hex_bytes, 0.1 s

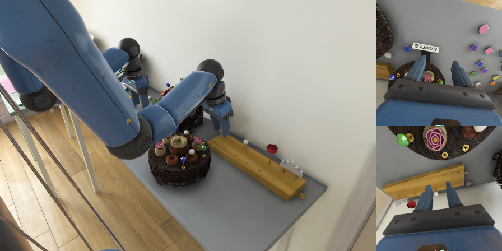R 103 483 719, 21 97 14, -55 0 83, 35. L -197 473 887, 5 100 4, -64 0 77, 63. Camera 620, -1 54 84, 100 2 0

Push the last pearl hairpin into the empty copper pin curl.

7127A788C7F27F67C5A1B800800800800800800539
